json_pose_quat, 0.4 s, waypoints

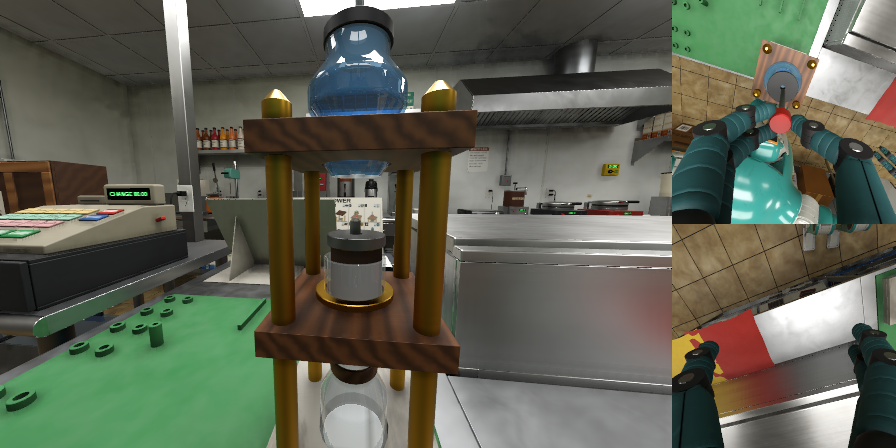R 377 -321 360, 0 0 -100, 0 100 0, 126, tips 0 -75 146, 12 74 147, -12 74 147. L 387 98 536, -1 0 -100, 52 -85 0, 11, tips 0 13 144, 12 -16 146, -12 -14 146. Base. Head 24 7. Camera 193 37 278, 91 40 -13, 40 -92 0
{"right": {"position": [0.377, -0.321, 0.360], "rotation": [0.002, 0.000, -1.000, -0.002], "gripper": 0.126, "thumb": [0.000, -0.075, 0.146], "index": [0.012, 0.074, 0.147], "middle": [-0.012, 0.074, 0.147]}, "left": {"position": [0.387, 0.098, 0.536], "rotation": [0.000, 0.963, 0.269, -0.005], "gripper": 0.011, "thumb": [0.000, 0.013, 0.144], "index": [0.012, -0.016, 0.146], "middle": [-0.012, -0.014, 0.146]}, "base": [0.000, 0.000, 0.000], "head": [0.411, 0.130]}

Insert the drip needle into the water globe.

{"right": {"position": [0.377, -0.321, 0.359], "rotation": [-0.001, 0.000, -1.000, 0.000]}, "left": {"position": [0.387, 0.098, 0.526], "gripper": 0.000, "thumb": [0.000, -0.003, 0.137], "index": [0.012, 0.000, 0.140], "middle": [-0.012, -0.002, 0.142]}}
